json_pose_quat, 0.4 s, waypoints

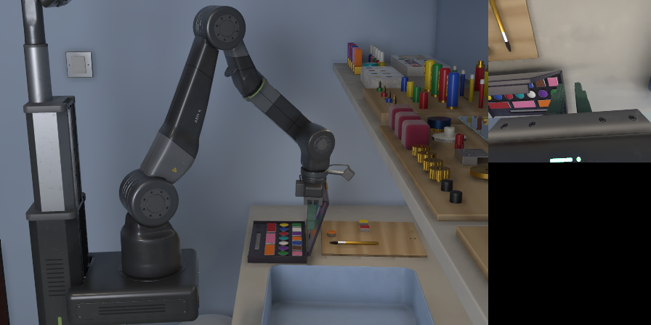R 467 99 126, -4 7 -100, -16 -99 -7, 17. Base. Camera 182 -1568 731, 7 97 -25, 100 -7 -2
{"arm": {"position": [0.467, 0.099, 0.126], "rotation": [0.035, -0.996, 0.078, 0.023], "gripper": 0.017}, "base": [0.000, 0.000, 0.000]}

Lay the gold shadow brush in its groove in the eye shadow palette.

{"arm": {"position": [0.546, 0.097, 0.116], "rotation": [0.036, -0.995, 0.080, 0.054]}}
